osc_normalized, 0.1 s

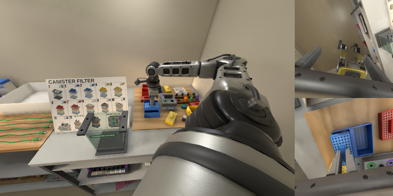R 334 -455 116, 0 0 -100, 64 -77 0, 11. L 361 178 417, 0 0 -100, 0 -100 0, 110. Base. Head -54 38. Camera 91 -70 505, 46 -64 -61, -81 -59 0

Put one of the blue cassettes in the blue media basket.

[0.000, -0.004, -0.003, 0.000, 0.000, 0.000, 1.00, 0.000, 0.000, 0.000, 0.000, 0.000, 0.000, -1.00, 0.000, 0.000, 0.000, 0.000, 0.000]
